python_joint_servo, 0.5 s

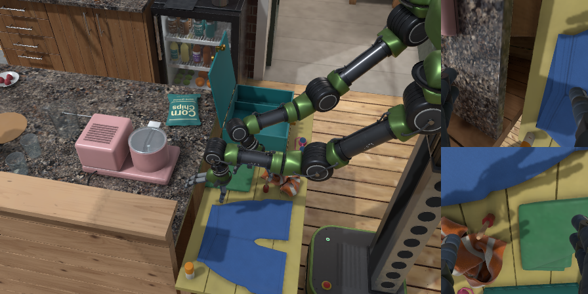R joints -27 44 37 19 -116 29, 565 56 136, 0 0 -100, 100 0 0, 126, tips 0 -75 146, 12 74 147, -12 74 147. L joints 0 37 57 0 -104 0, 727 222 174, 48 0 -88, -88 0 -48, 126, tips 0 75 145, 12 -74 147, -12 -74 147. Torso joints 760. Base. Camera 460 1218 1472, 14 -68 -72, -98 -20 -1
right.servo_j([-0.464, 0.761, 0.640, 0.324, -2.021, 0.512])
right.gripper.move(0.126)
right.move_thumb(0.000, -0.075, 0.146)
right.move_index(0.012, 0.074, 0.147)
right.move_middle(-0.012, 0.074, 0.147)
left.servo_j([0.000, 0.641, 0.988, 0.000, -1.824, 0.001])
left.gripper.move(0.126)
left.move_thumb(0.000, 0.075, 0.145)
left.move_index(0.012, -0.074, 0.147)
left.move_middle(-0.012, -0.074, 0.147)
torso.move(0.760)
base.move(0.000, 0.000, 0.000)

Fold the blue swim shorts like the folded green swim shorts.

right.servo_j([-0.452, 0.712, 0.750, 0.365, -2.000, 0.597])
right.gripper.move(0.106)
right.move_thumb(0.000, -0.061, 0.146)
right.move_index(0.012, 0.060, 0.147)
right.move_middle(-0.012, 0.060, 0.147)
left.servo_j([0.031, 0.617, 1.026, 0.075, -1.837, 0.080])
left.gripper.move(0.106)
left.move_thumb(0.000, 0.062, 0.146)
left.move_index(0.012, -0.060, 0.147)
left.move_middle(-0.012, -0.060, 0.147)
